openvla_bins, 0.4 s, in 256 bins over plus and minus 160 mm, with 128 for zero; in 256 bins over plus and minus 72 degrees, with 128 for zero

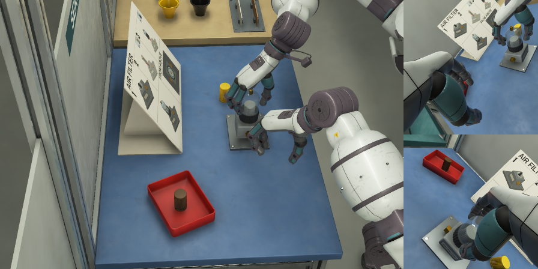R 145 -89 1711, -1 69 73, -92 27 -27, 61, tips 21 17 153, 30 98 154, 6 98 154. L 193 42 1457, 0 70 71, 87 36 -35, 60, tips 21 -18 153, 30 -99 154, 6 -98 154. Camera 2126, 1 -70 -71

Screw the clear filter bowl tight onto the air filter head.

129 127 129 128 96 95 112 128 132 128 128 123 128 128 123 128 128 128 128 128 128 128 130 128 128 128 128 128 128 128 128 128
